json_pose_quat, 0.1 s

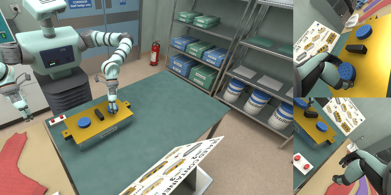R 496 -261 978, -3 0 -100, 100 1 -3, 34, tips 13 16 104, 18 63 105, 3 63 105. L 635 79 934, 0 0 -100, -90 44 0, 50, tips 13 -8 104, 17 -70 105, 3 -70 105. Base. Camera 1175 -193 1517, -55 52 -65, 65 76 6
{"right": {"position": [0.496, -0.261, 0.978], "rotation": [0.012, -0.704, -0.710, 0.012], "gripper": 0.034, "thumb": [0.013, 0.016, 0.104], "index": [0.018, 0.063, 0.105], "middle": [0.003, 0.063, 0.105]}, "left": {"position": [0.635, 0.079, 0.934], "rotation": [0.002, -0.530, 0.848, 0.000], "gripper": 0.050, "thumb": [0.013, -0.008, 0.104], "index": [0.017, -0.070, 0.105], "middle": [0.003, -0.070, 0.105]}, "base": [0.000, 0.000, 0.000]}

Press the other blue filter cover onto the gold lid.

{"right": {"middle": [0.003, 0.062, 0.105]}, "left": {"position": [0.634, 0.079, 0.926], "rotation": [0.002, -0.531, 0.848, 0.000], "gripper": 0.035, "thumb": [0.015, -0.049, 0.092], "index": [0.017, -0.042, 0.098], "middle": [0.003, -0.054, 0.101]}}
